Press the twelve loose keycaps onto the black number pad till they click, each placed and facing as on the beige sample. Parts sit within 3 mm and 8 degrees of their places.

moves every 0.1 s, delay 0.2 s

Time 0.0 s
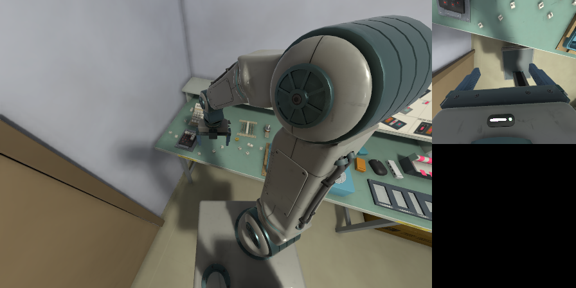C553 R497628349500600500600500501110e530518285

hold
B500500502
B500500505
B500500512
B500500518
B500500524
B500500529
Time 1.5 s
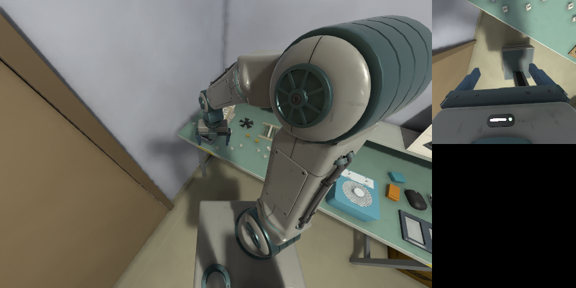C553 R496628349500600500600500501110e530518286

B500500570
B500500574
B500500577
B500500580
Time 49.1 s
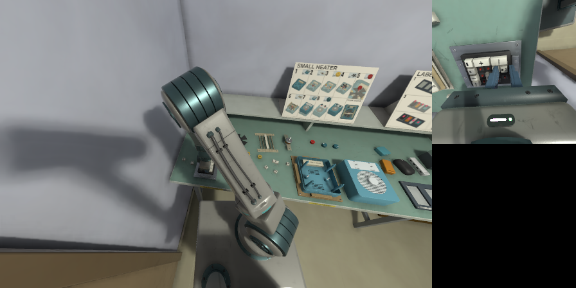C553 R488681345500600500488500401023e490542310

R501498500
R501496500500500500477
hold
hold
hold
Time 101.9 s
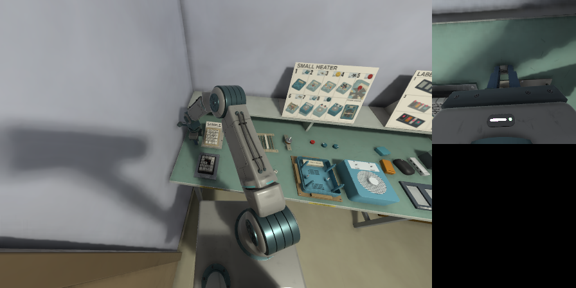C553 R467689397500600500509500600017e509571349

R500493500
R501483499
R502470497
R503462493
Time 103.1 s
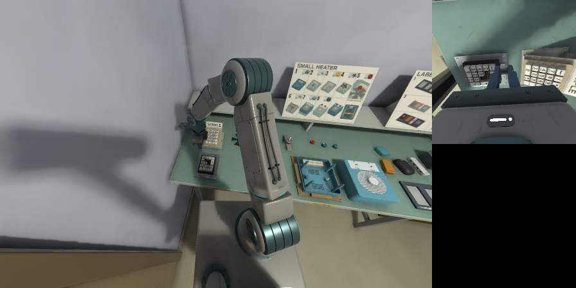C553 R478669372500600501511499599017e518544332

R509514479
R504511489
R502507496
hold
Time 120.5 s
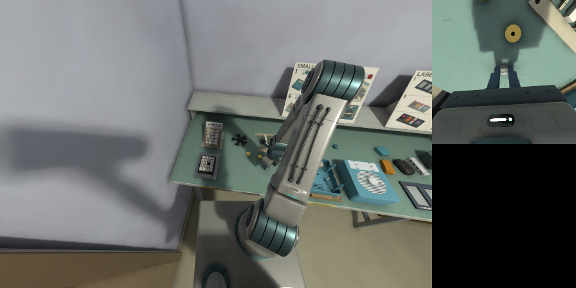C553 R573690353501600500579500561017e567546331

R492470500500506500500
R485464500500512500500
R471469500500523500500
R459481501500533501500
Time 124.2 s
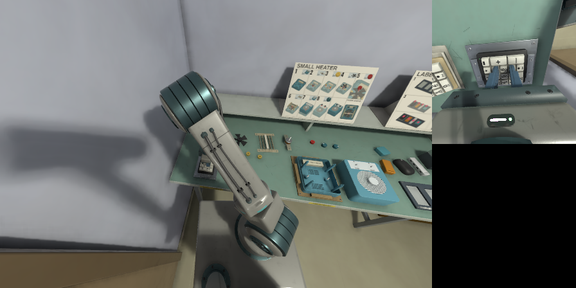C553 R489681354501600500487500401023e488545313

hold
hold
hold
R500498500
R500496500500500500477
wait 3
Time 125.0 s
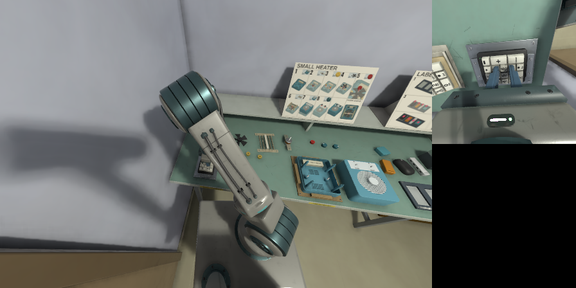C553 R489680354501600500487500401006e488544312

hold
R500502500
R500504500
R500504500
hold
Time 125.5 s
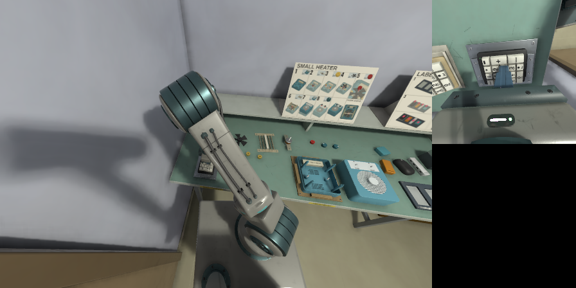C553 R489681354501600500487500401000e488545312

R500502500500496500500
R500502500500493500500
R500503500500494500500
R500503500500496500500
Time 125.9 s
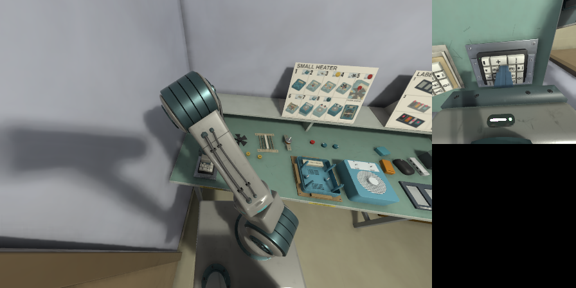C553 R489681354501600500489500401000e488545313

R500506500
R500508500
R500508500
R500508500
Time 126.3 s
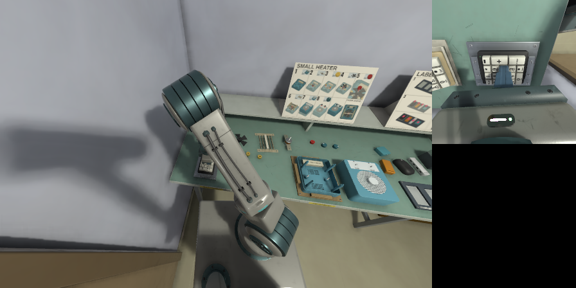C553 R489681355500600500496500400000e488545314

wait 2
R500499500500500500510
R499489500500500500540
R497471499500500500540
R495458497500500500540
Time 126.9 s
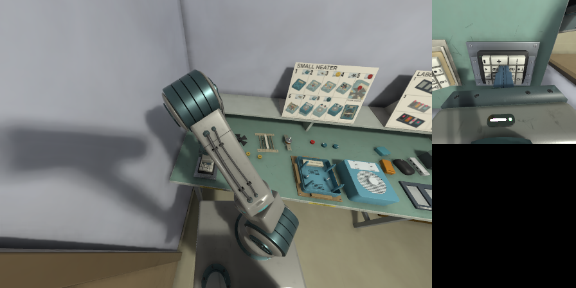C553 R489681354500600500496500400015e489544313

R495463497500500500540
R496476498500500500531e502490480
R497489500
R498496500
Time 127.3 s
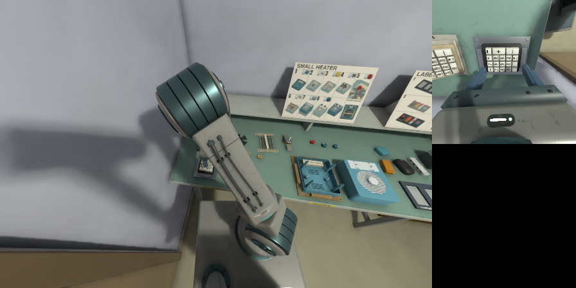C553 R487666354500600500496500400094e491537303

hold
hold
hold
hold
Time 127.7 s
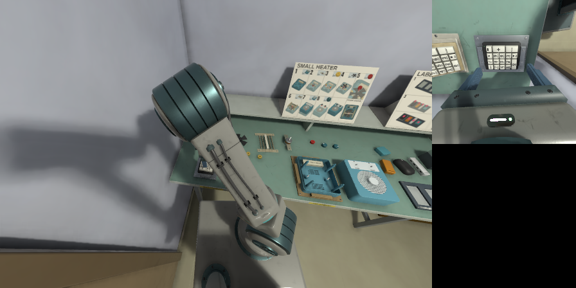C553 R486664353500600500496500400100e491536299

hold
hold
hold
hold
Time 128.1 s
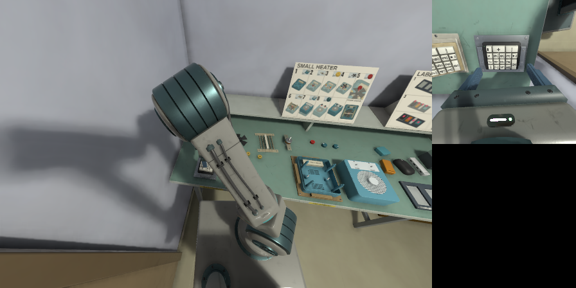C553 R486664353500600500496500400100e491536300

hold
hold
hold
hold
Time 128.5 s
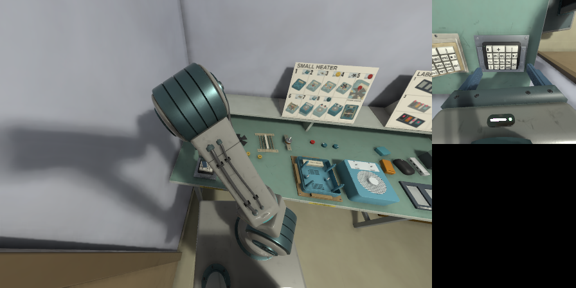C553 R486664353500600500496500400100e491536300

done
